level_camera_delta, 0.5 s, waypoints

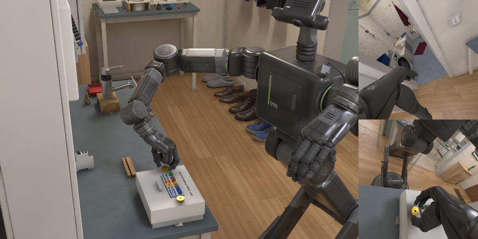R -45 892 1417, 0 100 0, 96 0 -27, 28, tips 15 25 124, 24 68 125, 6 68 125, -10 40 66, -22 39 59. L 289 543 865, 0 100 0, 85 0 52, 96, tips 15 12 123, 21 -106 124, 4 -106 125, -13 -107 122, -28 -104 102. Base. Camera 991, 0 45 89, 100 -1 0

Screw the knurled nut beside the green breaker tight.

R500505499501362501501t500500500i500500500m500499500r500499501l500500500 L500501499500500500500 B500500500
